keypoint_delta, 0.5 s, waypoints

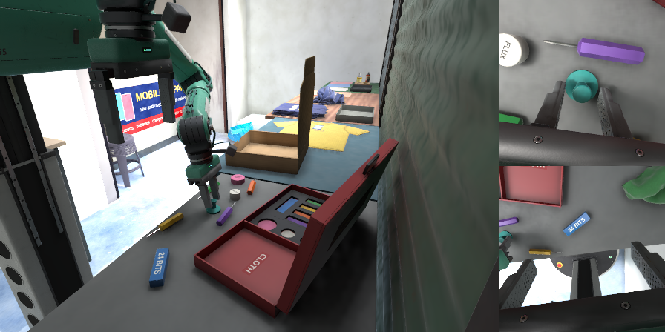R -163 111 421, 0 100 0, -36 0 -93, 110. L -112 410 696, 17 98 -5, -36 1 -93, 39. Base. Camera 448, 0 40 92, 100 1 0

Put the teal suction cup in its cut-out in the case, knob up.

R500500500500500500500501500 L501502499507500520491501480 B500500500
